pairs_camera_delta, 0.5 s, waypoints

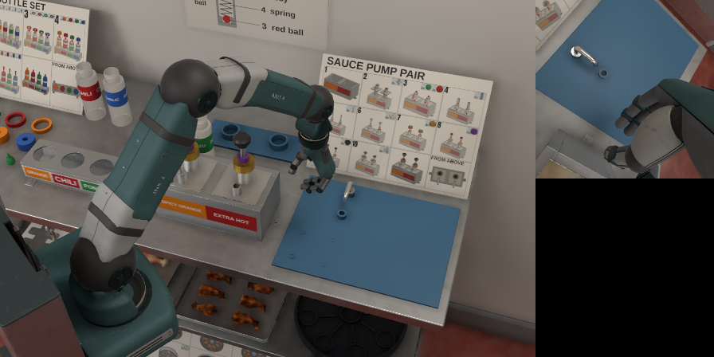R 75 -5 1659, -53 39 75, 72 67 16, 26, tips 15 26 124, 21 67 125, 4 67 125. Base. Camera 1350, -3 -70 -71

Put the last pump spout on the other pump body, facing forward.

position x=+136 y=+0 z=+111 rotation rx=+0.9 ry=-5.9 rz=-7.7 grip=+1 thumb thumb_x=+1 thumb_y=+1 thumb_z=+0 index index_x=+0 index_y=+0 index_z=+0 middle middle_x=+0 middle_y=+0 middle_z=+0 | base forward=+0 left=+0 turn_left=+0.0
